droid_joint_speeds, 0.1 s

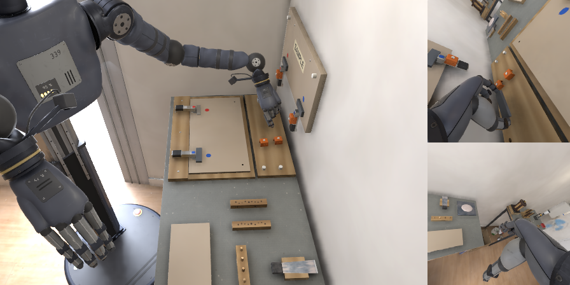R joints 81 50 -57 121 64 -100 61, 505 -193 1301, 0 0 -100, 100 0 0, 96, tips 15 -12 123, 21 106 124, 4 106 125, -13 107 122, -28 104 102. L joints -10 43 29 71 78 -64 -88, 405 603 928, 19 21 -96, -77 64 -1, 42, tips 15 -7 124, 15 -85 126, 6 -44 64, -10 -40 57, -21 -40 52. Torso joints 884. Base. Camera 847 -263 1783, -44 53 -72, 77 63 -1

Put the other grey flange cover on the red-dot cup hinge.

[-0.01, 0.01, 0.00, -0.02, 0.00, 0.02, -0.02, 0.00, 0.000, 0.000, 0.000, 0.000, 0.000, 0.000, 0.000, 0.000, 0.000, 0.000, 0.000, 0.000, 0.000, 0.000, 0.000, -0.84, -0.29, 0.51, 0.72, 0.12, -0.05, -0.07, 0.72, 0.000, 0.000, 0.000, 0.001, 0.012, -0.003, 0.000, 0.000, 0.000, 0.000, 0.000, 0.000, 0.000, 0.000, 0.000, 0.000, 0.000, 0.000, 0.00]
